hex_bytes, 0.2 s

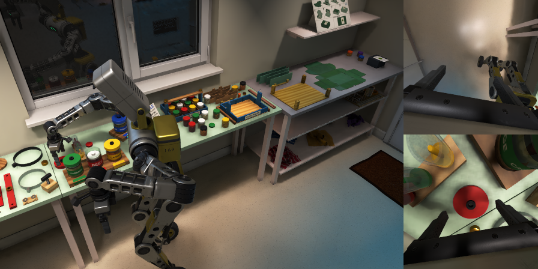R -806 1251 1367, -1 100 0, 14 0 -99, 110. L -338 972 732, 0 100 0, -24 0 97, 110. Base. Camera 1307, 1 62 79, 100 -1 0

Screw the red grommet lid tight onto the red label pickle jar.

8017FF891800800800000800800800800800800000800800800
